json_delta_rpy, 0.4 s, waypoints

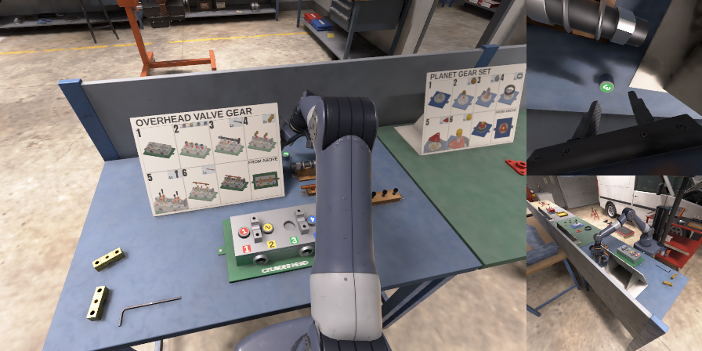R 721 -86 66, 33 21 -92, -53 85 0, 48. Base. Head -11 46. Camera 21 137 666, 68 -14 -72, -20 -98 0

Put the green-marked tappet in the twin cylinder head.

{"arm": {"position": {"x": 1.9, "y": -9.0, "z": -36.0}}, "base": {"forward": 0.0, "left": -0.1, "turn_left": 0.0}}
